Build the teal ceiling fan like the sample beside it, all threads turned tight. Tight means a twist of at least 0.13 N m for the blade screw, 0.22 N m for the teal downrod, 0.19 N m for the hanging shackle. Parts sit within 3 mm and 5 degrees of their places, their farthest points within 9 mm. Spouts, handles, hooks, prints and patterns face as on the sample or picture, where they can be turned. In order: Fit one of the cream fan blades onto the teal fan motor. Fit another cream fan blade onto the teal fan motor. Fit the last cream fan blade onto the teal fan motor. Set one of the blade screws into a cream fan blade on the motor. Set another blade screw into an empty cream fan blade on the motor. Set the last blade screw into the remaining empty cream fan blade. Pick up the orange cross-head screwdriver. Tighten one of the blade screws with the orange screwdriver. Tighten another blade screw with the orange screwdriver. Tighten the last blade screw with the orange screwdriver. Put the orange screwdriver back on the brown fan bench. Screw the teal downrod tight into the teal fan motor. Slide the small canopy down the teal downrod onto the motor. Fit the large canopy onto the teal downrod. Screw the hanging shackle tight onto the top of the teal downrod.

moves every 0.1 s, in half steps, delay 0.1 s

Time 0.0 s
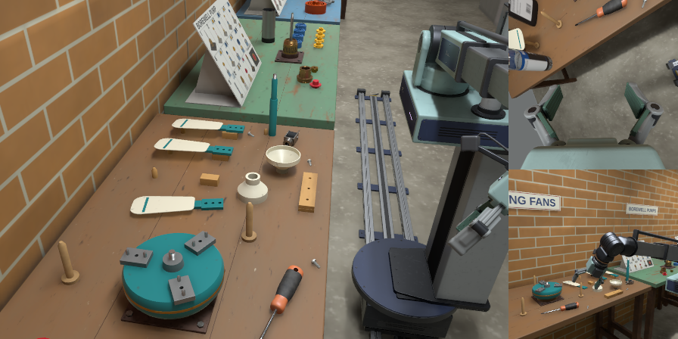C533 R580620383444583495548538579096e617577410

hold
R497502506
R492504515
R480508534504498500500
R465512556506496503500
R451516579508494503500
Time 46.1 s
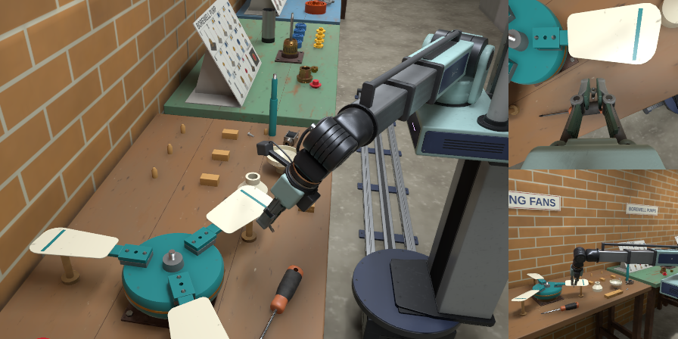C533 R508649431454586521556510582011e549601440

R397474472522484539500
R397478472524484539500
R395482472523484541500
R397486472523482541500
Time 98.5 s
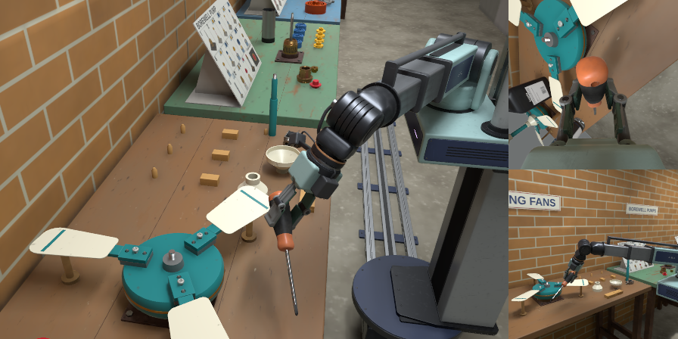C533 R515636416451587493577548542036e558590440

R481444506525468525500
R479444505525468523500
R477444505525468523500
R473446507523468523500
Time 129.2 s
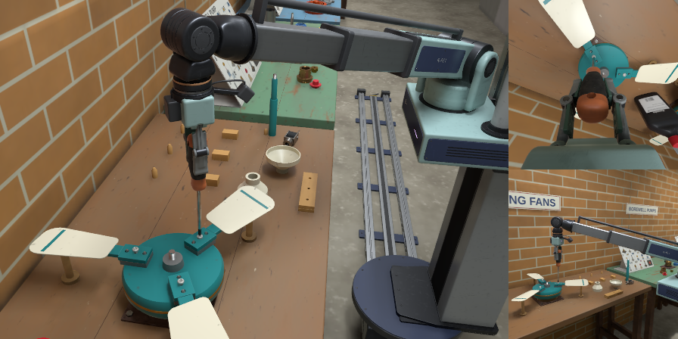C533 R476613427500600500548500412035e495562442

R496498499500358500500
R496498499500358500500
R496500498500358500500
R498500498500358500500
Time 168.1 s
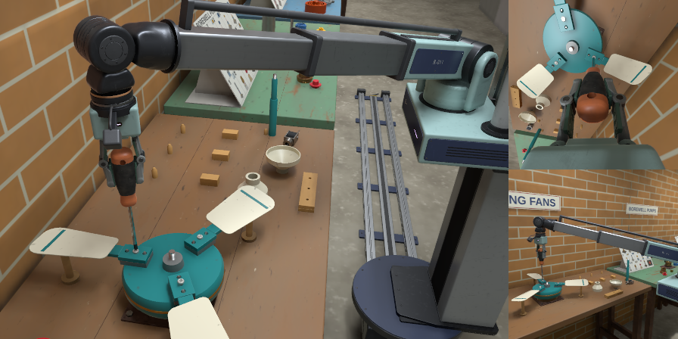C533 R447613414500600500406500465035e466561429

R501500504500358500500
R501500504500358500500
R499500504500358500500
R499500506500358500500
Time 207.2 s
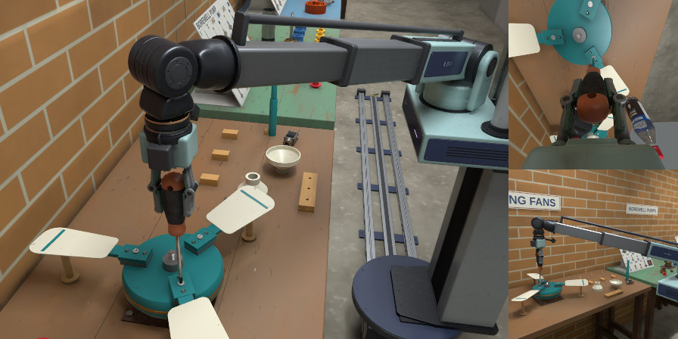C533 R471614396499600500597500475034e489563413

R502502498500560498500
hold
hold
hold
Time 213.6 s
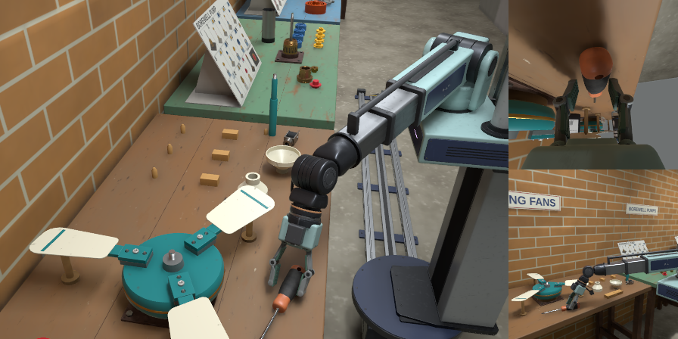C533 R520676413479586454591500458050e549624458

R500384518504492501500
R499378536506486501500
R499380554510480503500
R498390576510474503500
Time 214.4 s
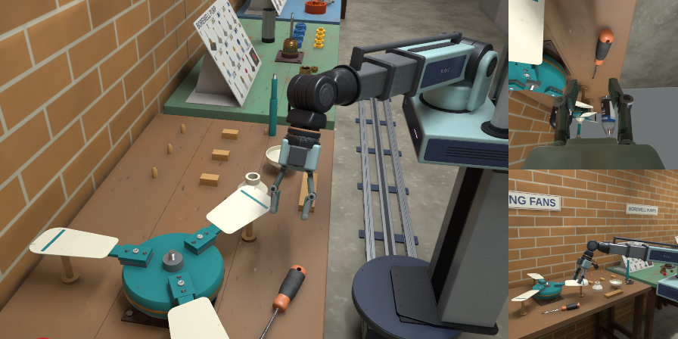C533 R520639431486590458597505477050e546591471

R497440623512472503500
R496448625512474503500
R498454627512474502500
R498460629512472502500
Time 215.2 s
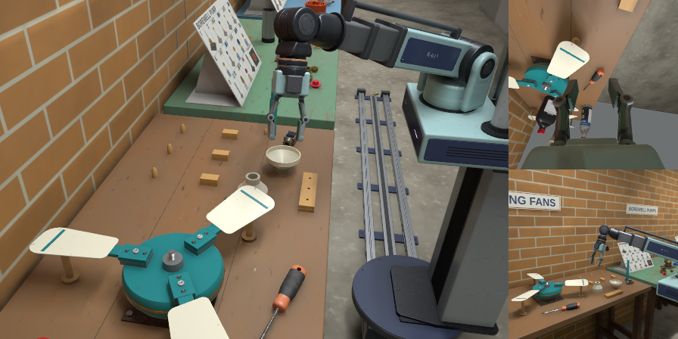C533 R519621473495594467599509510050e543575504

R495476634514472504500
R497480637512472502500
R497482635512472502500
R497484637514474502500
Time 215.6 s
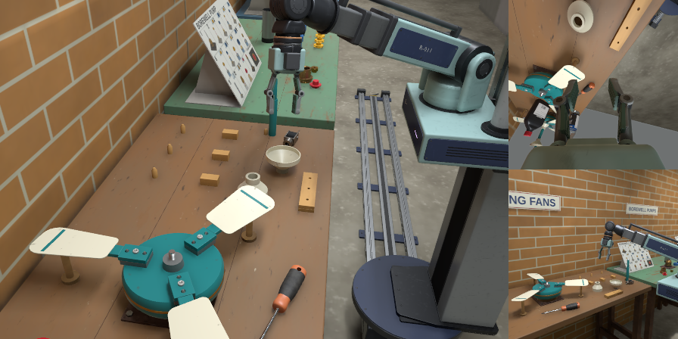C533 R519617497498596473596509527050e542571520

R497486637514472504500
R495490636514472504500
R495492636512472503500
R495494636514474504500
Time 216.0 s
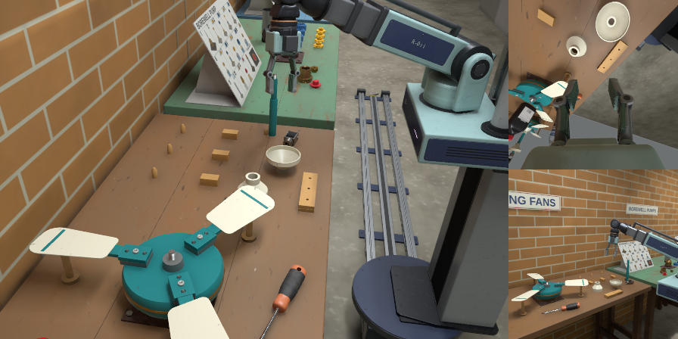C533 R518614520500598480590509543050e541568537

R497496637514474502500
R497498637514474502500
R495500638514472502500
R495504638514472504500
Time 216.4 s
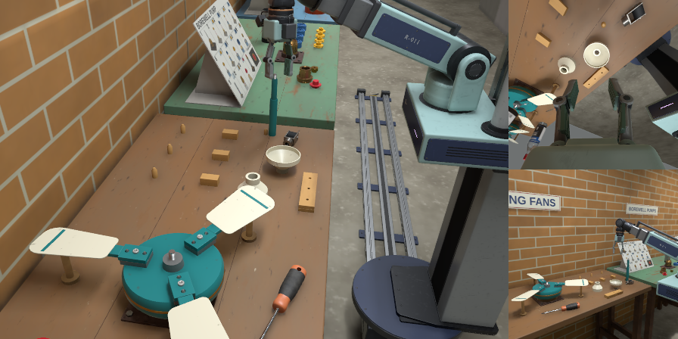C533 R518614543501599487582506557050e540567553

R495510638514472504500
R495518636514472504500
R495526632512474503500
R496536614512478502500
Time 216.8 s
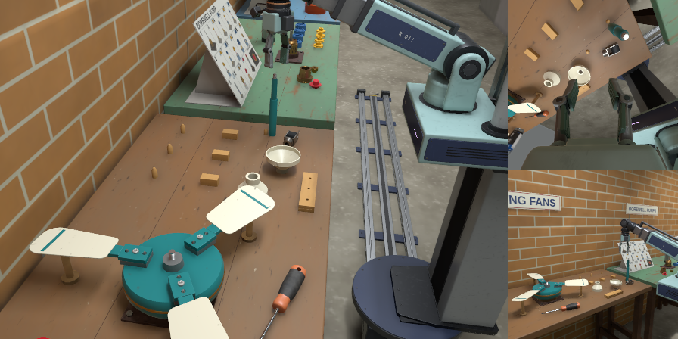C533 R517615567501600494571504570050e540567569

R496544592510482501500
R497544558
R498538530504494502500
R499524510
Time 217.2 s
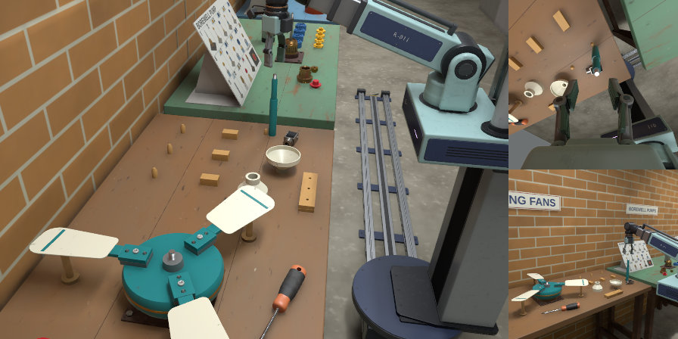C533 R517621584501600499563500578050e540573580

hold
hold
hold
hold
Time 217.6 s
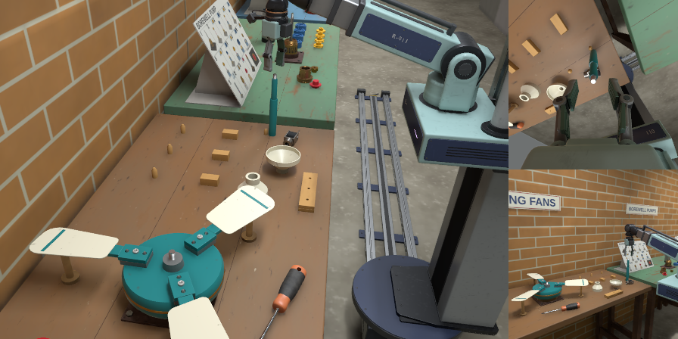C533 R516624585500600500562500579050e540575581

R500510500
R502522498
R502540496
R504554497
R504566497
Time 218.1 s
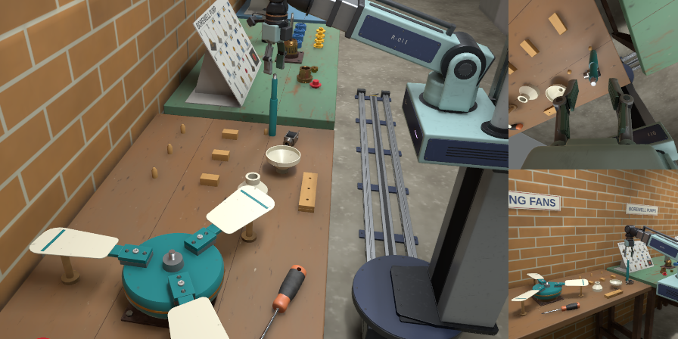C533 R517628585500600500562500578050e540578580

R504572497
R502572498
R500568498
R500558500
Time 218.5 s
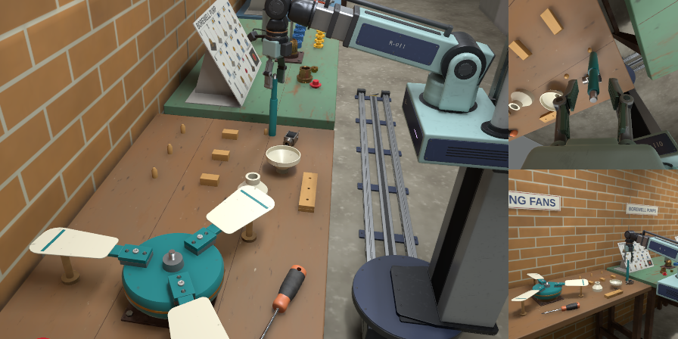C533 R517639584500600500562500578050e541588580

R500550500
R500538500
R500530500
R500518500
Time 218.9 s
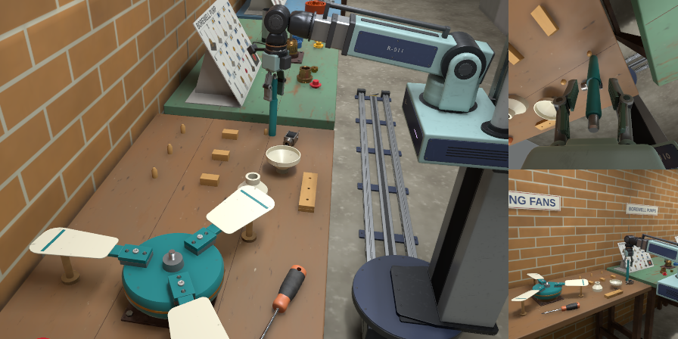C533 R517649584500600500562500578050e542595580

hold
hold
hold
R500500500500500500460
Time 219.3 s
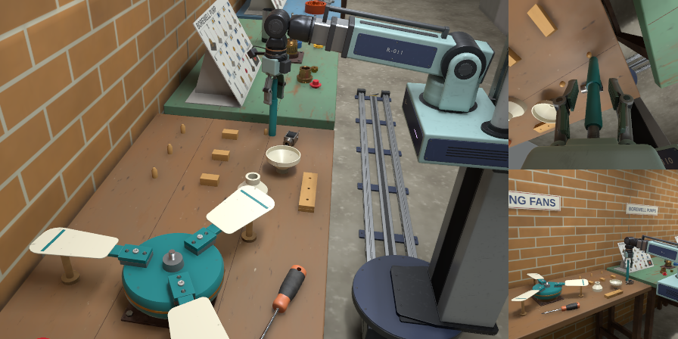C533 R517651584500600500562500578050e542597580

R500500500500500498460
R500500500500500498460
R500500500500500500464
hold
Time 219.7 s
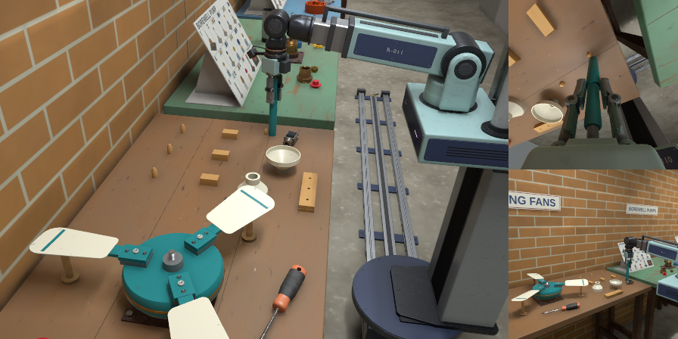C533 R517651584500600500562500578024e542597580

hold
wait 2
R500488500
R500472498
R499444494500498500500
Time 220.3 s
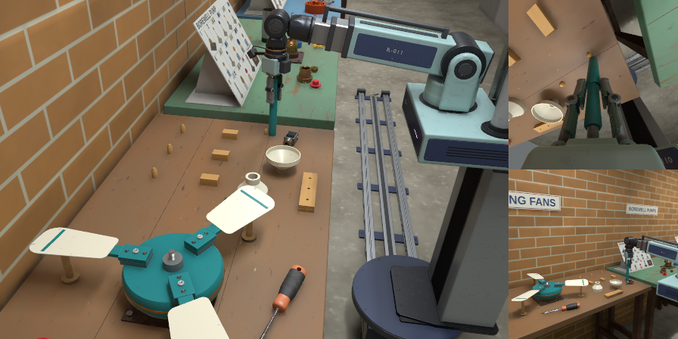C533 R517651584500600500562500578024e542597580

R496422485500496500500
R487404460500492500500
R478398435500488500500
R471406408500484500500
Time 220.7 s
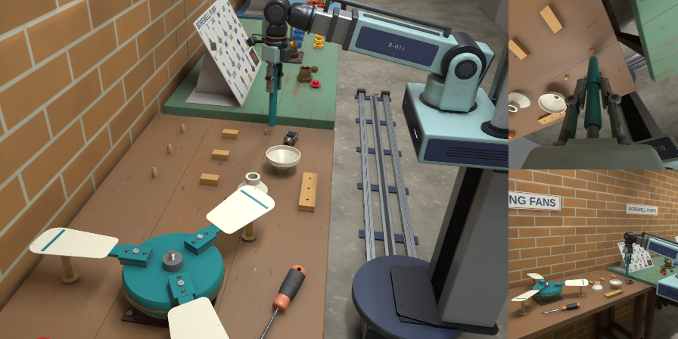C533 R517639582500600500560500580024e541587578

R467420393500482500500
R462434382500482500500
R461444376498480500500
R460452372498480500500
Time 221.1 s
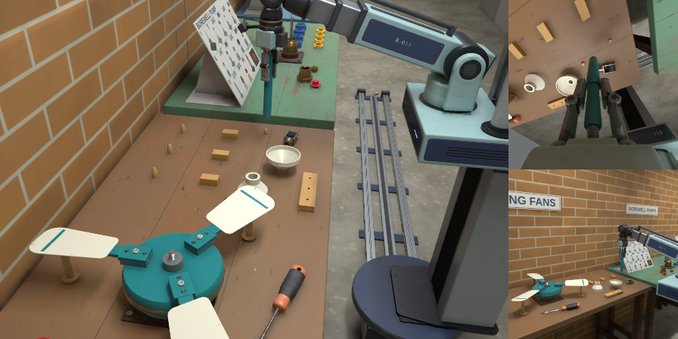C533 R511625565500600501552500585024e535575564

R460458370498480500500
R460462368498480500500
R460466368498482500500
R460470368500480500500
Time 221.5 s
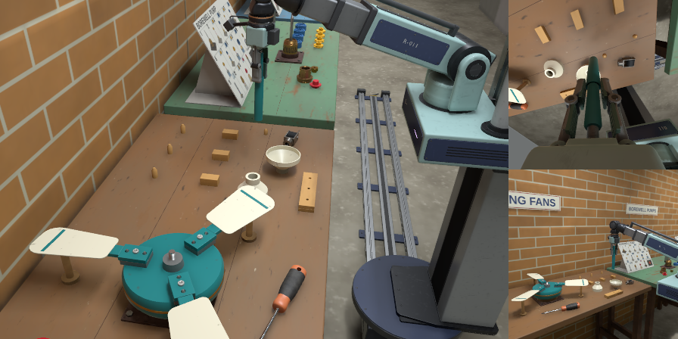C533 R504617543500600500542500591024e528568546

R458474368500480500500
R458476366500480500500
R458478366498482500500
R458480366498482500500
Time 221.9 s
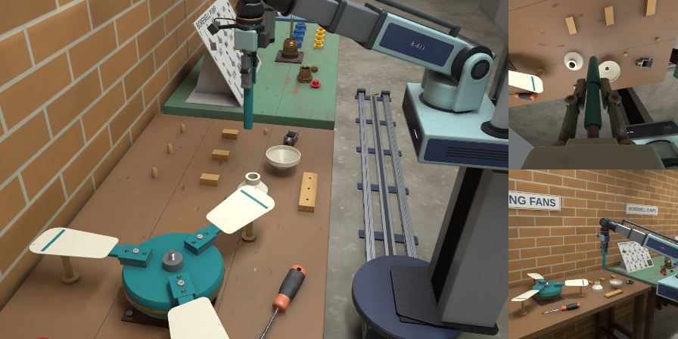C533 R497612520500600501531499595024e520564526

R458480366498480500500
R458482366498480500500
R458484366498480500500
R458486366500480500500
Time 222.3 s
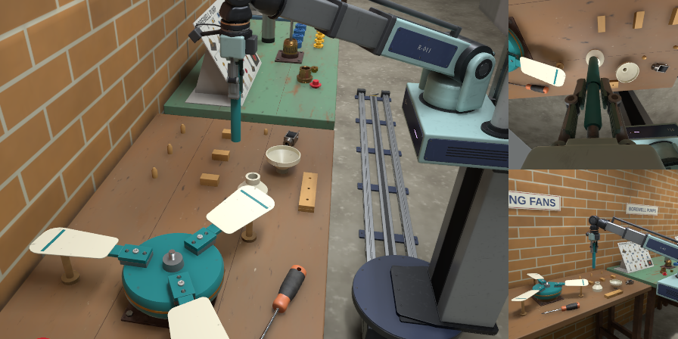C533 R490609497500600500520500598024e512560506

R459488364500480500500
R459490364500480500500
R459492364498480500500
R458494366498480500500
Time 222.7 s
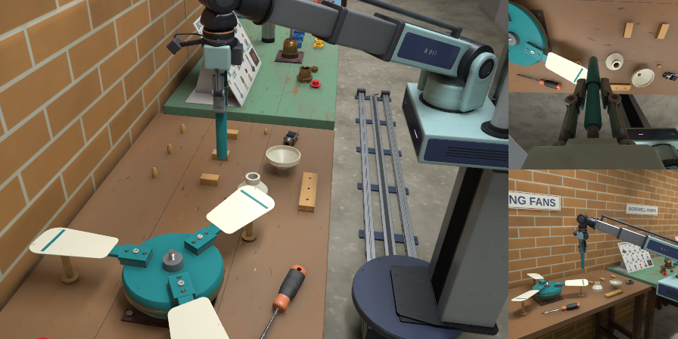C533 R483607473501600500508500600024e503558485

R458496366498480500500
R458498366500482500500
R459502364500482500500
R459506364500480502500
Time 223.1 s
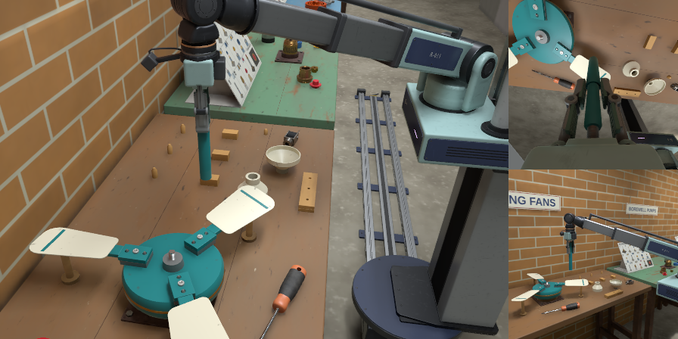C533 R476606450501600500496500600024e495557463

R458512366498480502500
R460520368498480500500
R461528376498482500500
R469544397500486500500
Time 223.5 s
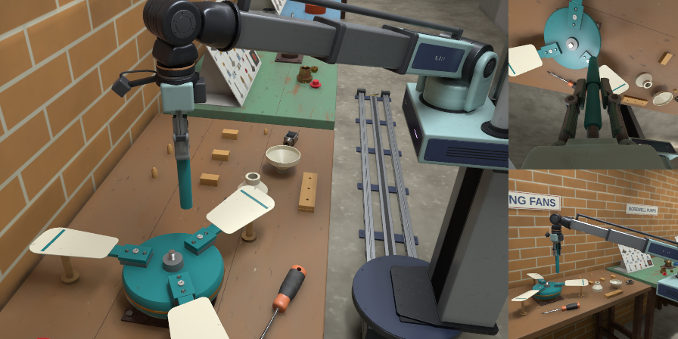C533 R469608427501600500485500599024e487558442

R477554425500492500500
R487550458
R494540481
R499524496
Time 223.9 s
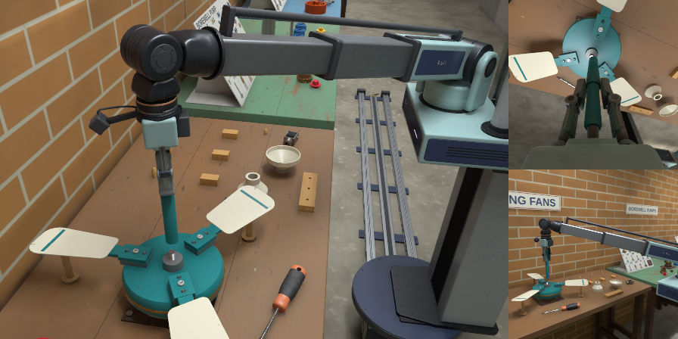C533 R464617412501600500478500598024e482565428

hold
hold
hold
hold
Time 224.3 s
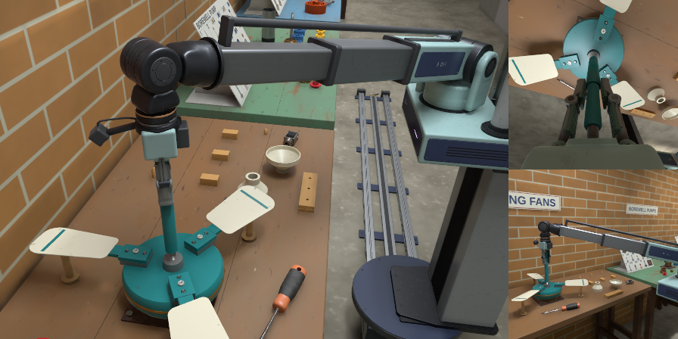C533 R464620412501600500478500598024e482568427

hold
hold
R500498502
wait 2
R502504502
R502510502
R502518502
R500520500
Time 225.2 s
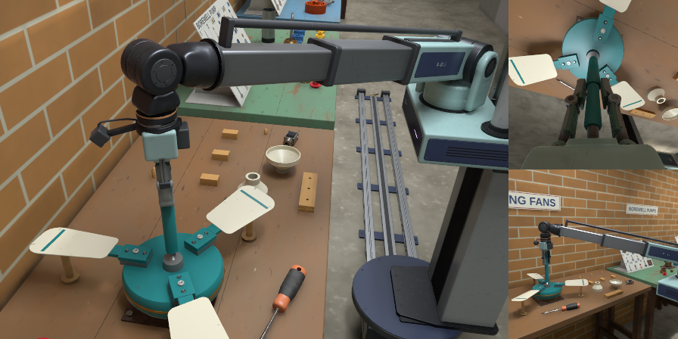C533 R464621412501600500478500598024e482568428

R500518500
R500518500500498500500
hold
hold
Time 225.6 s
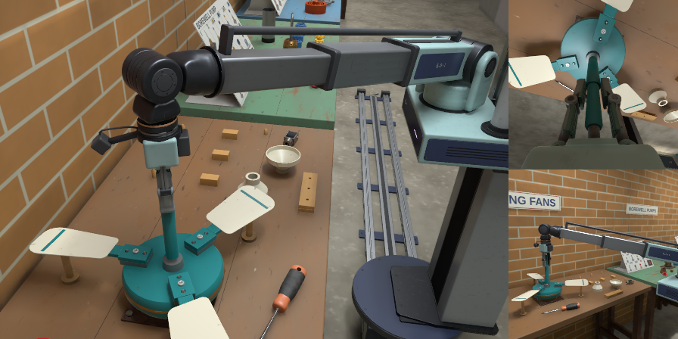C533 R464624412501600500478500598024e482572428

hold
R500500502500518500500
R500500502502542502500
R500500502502578502500
R500500502502608502500
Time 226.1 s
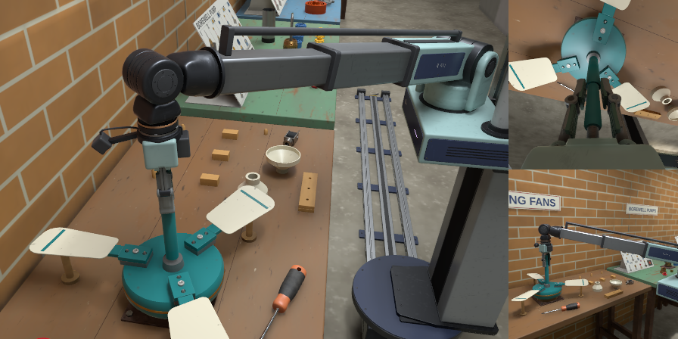C533 R464624412501600500486501599024e483572428

R500500502502626500500
R500500502502634500500
R502500502502638500500
R502500502502640500500
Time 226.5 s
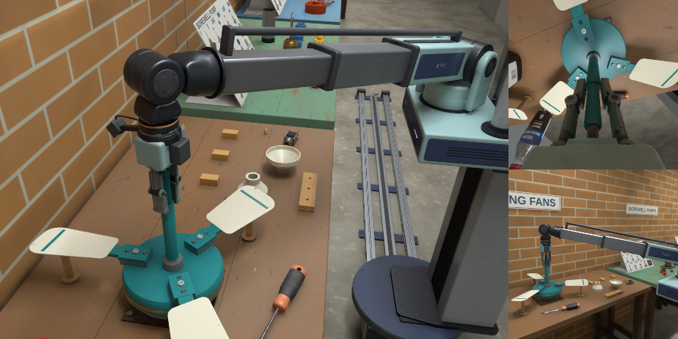C533 R464624412500600499551500586024e483572428

R501500504502640500500
R501500504500638498500
R501500504500638498500
R501500504500638498500
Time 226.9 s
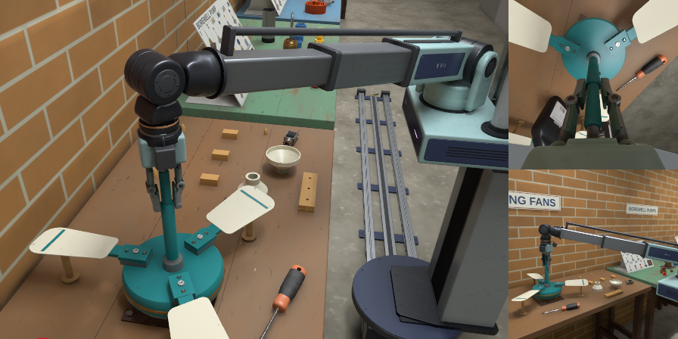C533 R464625412500600500598500522024e483572428

R502500502500638498500
R502500502500638498500
R502500502500640498500
R502500502500640498500
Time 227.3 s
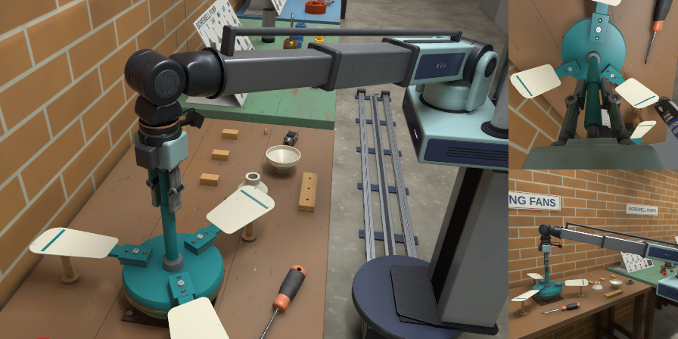C533 R464625412499600500583500445024e483572428

R502500502500640498500
R502500502500638498500
R504500502500638498500
R504500502500638498500
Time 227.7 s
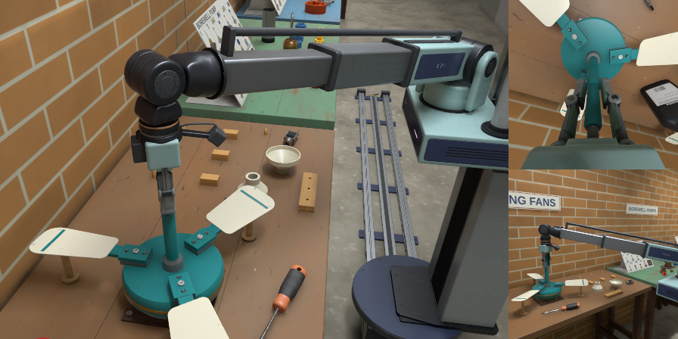C533 R464625412499600500516500401024e483572428

R502500502500638500500
R502500502498638500500
R502500502498640500500
R502500500498640500500
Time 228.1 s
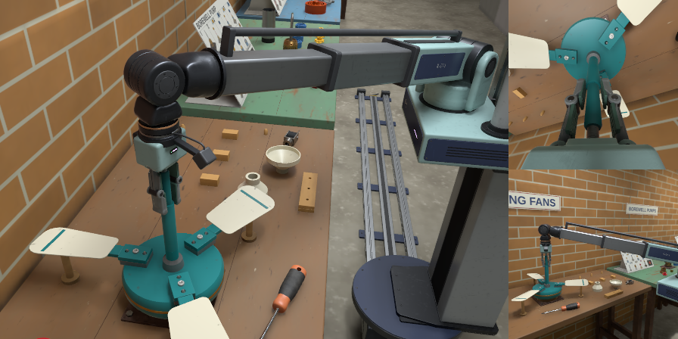C533 R464625412500600500440500420024e483572427

R502500500500640500500
R502500500500638500500
R502500500500638500500
R502500502500632500500
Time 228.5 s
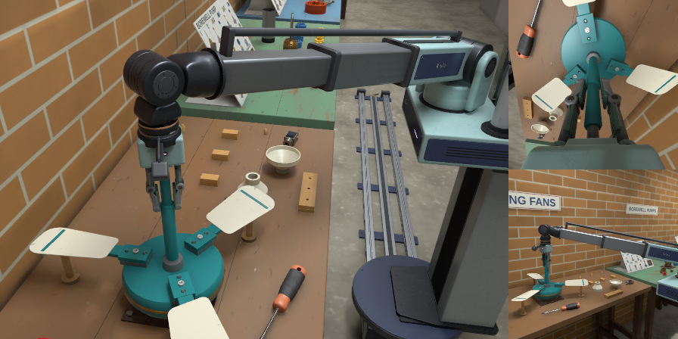C533 R464625412500600500401500489024e483572428

R500500502500610500500
R500500502500582500500
R500500500500548500500
hold
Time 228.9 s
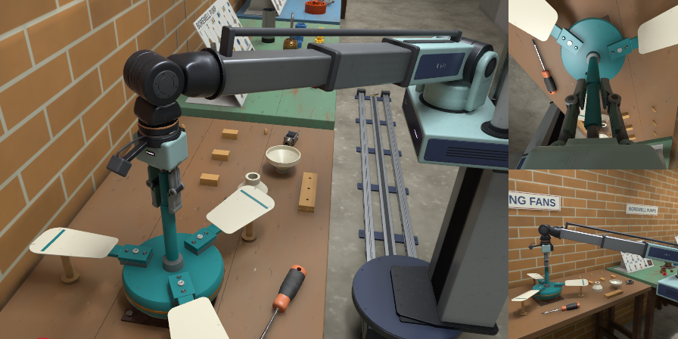C533 R464625412500600500416500554024e483572428

R502500500500508500500
hold
hold
hold
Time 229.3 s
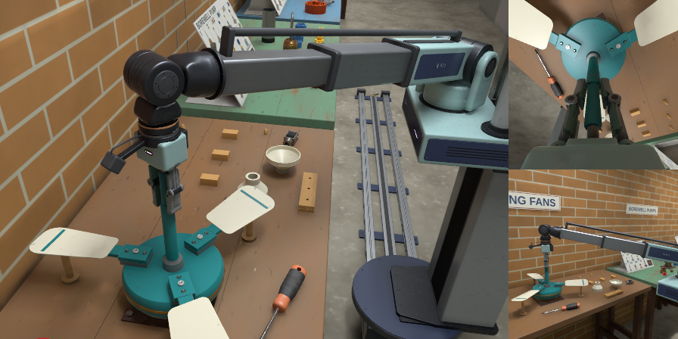C533 R464625412500600500422500562024e483572428

R502502502500492500513
R502502502500480500500
R502502502500442500500
R500500500500406500500
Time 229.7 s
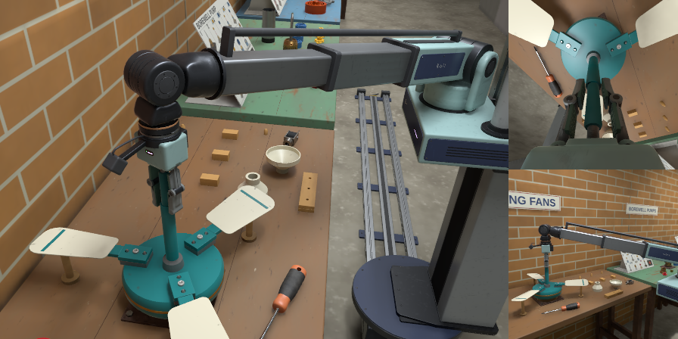C533 R464625412500600500417500556035e483572428

R500500500500378500500
R500498500500368500500
R500500500500364500500
R500500500500364500500
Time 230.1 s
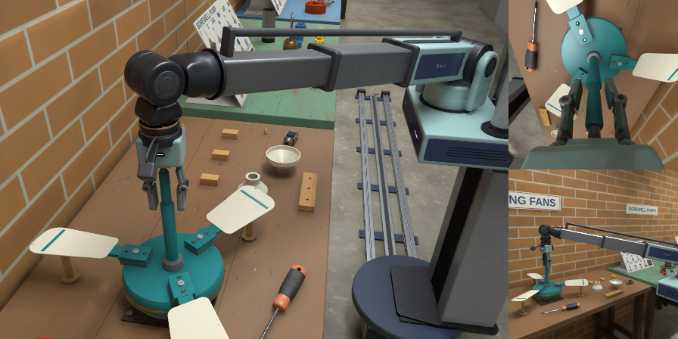C533 R464625412500600500400500491037e483572428

R500500500500362500500
R500500500500362500500
R500500500500364500500
R500500500500364500500
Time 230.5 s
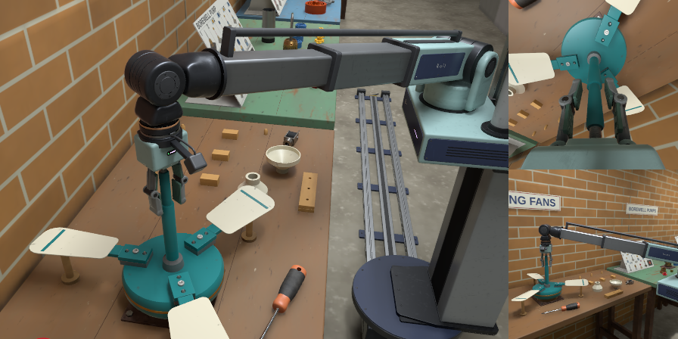C533 R464625412500600500438500422037e483572428

R500500500500364500500
R500500500500362500500
R500500500500362500500
R498500500500364500500
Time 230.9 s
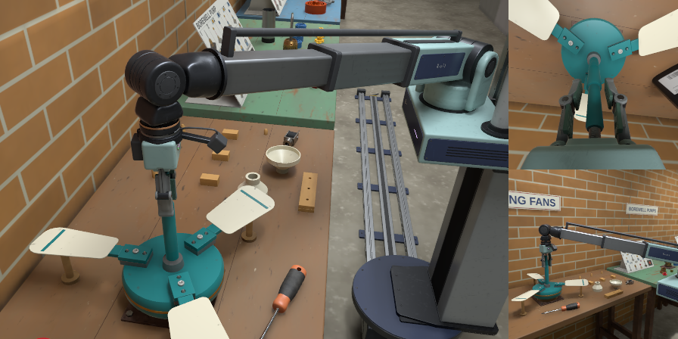C533 R464625412500600500514500401037e483572428

R500500500500364500500
R500500500500364500500
R500500500500362500500
R500500500500362500500
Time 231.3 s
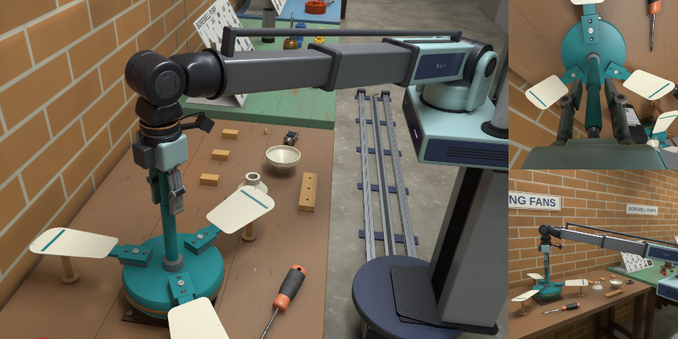C533 R464625412500600500581500441037e483572428

R500500500500364500500
R500500500500364500500
R500500500500364500500
R500500500500362500500
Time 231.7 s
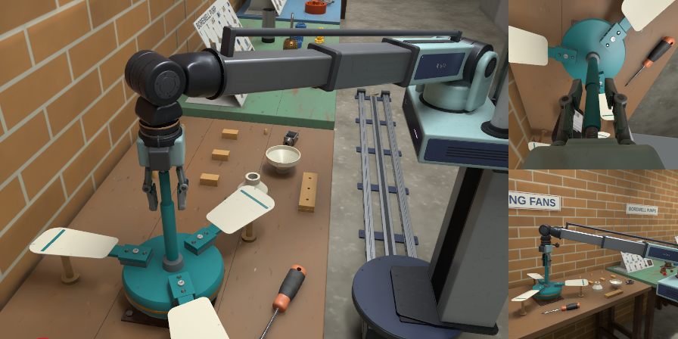C533 R464625412500600500598500517037e483572428

R500500500500362500500
R500500500500364500500
R500500500500364500500
R500500500500364500500
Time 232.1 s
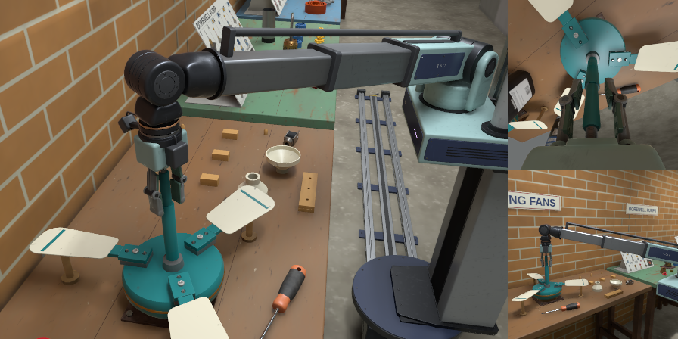C533 R464625412500600500555500583037e483572428

R500500500500362500500
R500500500500368500500
R500500500500390500500
R500500500500418500500
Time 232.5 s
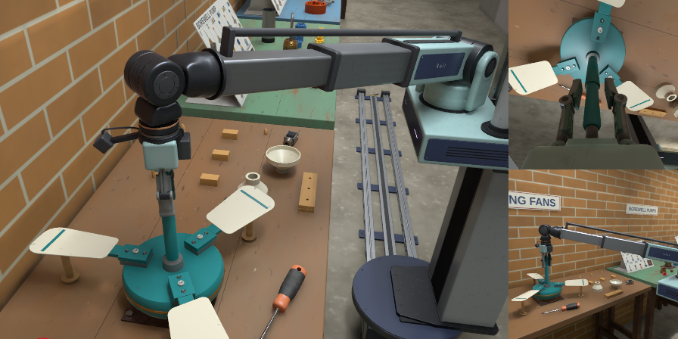C533 R464625412500600500480500598037e483572428

R500500500500452500500
hold
hold
hold
